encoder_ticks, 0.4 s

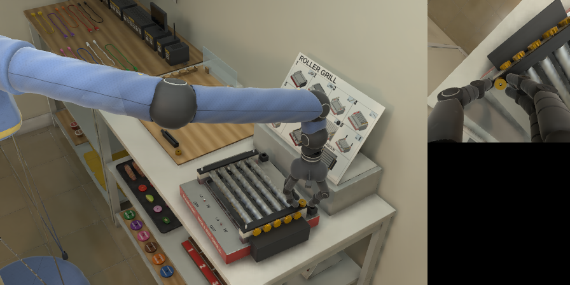R joints 88 61 -110 53 -72 12 -44, 770 -845 1018, 1 0 -100, -61 79 0, 29, tips 0 -26 177, 15 24 178, -15 25 178. Torso joints 915. Base. Camera -150 -1535 2160, 48 61 -63, 78 -62 0
3055,2747,800,2651,1231,2181,1547,29,0,-26,177,15,24,178,-15,25,178,915,0,0,2048

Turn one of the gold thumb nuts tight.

3049,2729,797,2612,1215,2212,1528,2,0,-17,175,15,17,177,-15,18,177,915,0,0,2048
